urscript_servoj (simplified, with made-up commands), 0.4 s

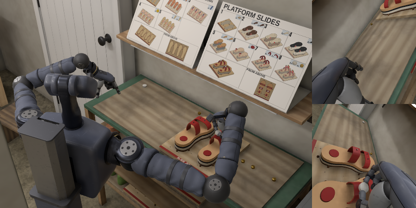R joints 114 100 -89 105 112 -83 -31, 390 -471 932, 0 0 -100, 77 63 0, 9, tips 18 30 107, 18 62 108, 6 44 65, -10 43 57, -22 42 52. L joints 85 48 -64 114 86 -76 16, 492 110 921, 0 0 -100, -64 77 0, 63, tips 15 6 124, 15 -100 125, 6 -43 74, -10 -41 66, -22 -39 60. Torso joints 512. Base. Camera -837 -717 1991, 74 32 -59, 39 -92 -1
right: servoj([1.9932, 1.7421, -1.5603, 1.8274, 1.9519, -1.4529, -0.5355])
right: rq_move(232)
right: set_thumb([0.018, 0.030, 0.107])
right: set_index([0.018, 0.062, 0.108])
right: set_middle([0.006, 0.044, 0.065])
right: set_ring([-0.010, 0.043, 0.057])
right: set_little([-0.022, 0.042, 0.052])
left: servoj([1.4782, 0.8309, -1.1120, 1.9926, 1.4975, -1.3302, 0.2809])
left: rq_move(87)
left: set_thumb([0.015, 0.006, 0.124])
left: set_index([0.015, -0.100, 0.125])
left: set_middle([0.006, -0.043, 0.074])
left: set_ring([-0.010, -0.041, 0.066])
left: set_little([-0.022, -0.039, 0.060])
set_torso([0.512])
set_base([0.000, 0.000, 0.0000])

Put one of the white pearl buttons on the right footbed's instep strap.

right: servoj([1.9761, 1.7564, -1.5766, 1.8421, 1.9472, -1.4206, -0.5476])
right: rq_move(255)
right: set_thumb([0.017, 0.033, 0.105])
right: set_index([0.019, 0.057, 0.106])
right: set_middle([0.006, 0.045, 0.065])
right: set_ring([-0.011, 0.043, 0.057])
right: set_little([-0.022, 0.041, 0.052])
left: set_thumb([0.015, 0.007, 0.124])
left: set_index([0.015, -0.100, 0.126])
left: set_middle([0.006, -0.044, 0.074])
left: set_little([-0.021, -0.039, 0.060])
set_base([0.000, 0.000, 0.0004])
